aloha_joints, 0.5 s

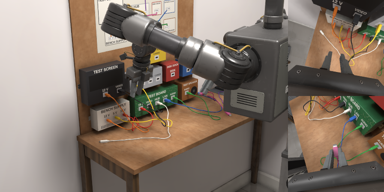R joints 95 64 -114 125 -37 -5 -100, 462 -254 115, 26 52 -82, 90 -44 0, 15. L joints 114 23 -111 113 -69 1 -7, 536 159 214, 26 -3 -97, -9 -100 0, 26. Torso joints 732. Base. Camera -489 1357 780, 60 -73 -35, -78 -63 -2
[1.988, 0.410, -1.938, 1.967, -1.209, 0.015, -0.122, 0.23, 1.651, 1.110, -1.982, 2.175, -0.651, -0.084, -1.737, 0.13, 0.732, 0.000, 0.000, 0.000]

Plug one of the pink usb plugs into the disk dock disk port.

[1.990, 0.410, -1.937, 1.967, -1.210, 0.017, -0.122, 0.23, 1.806, 0.863, -1.993, 2.295, -0.886, -0.530, -0.742, 0.07, 0.731, 0.000, 0.000, 0.000]
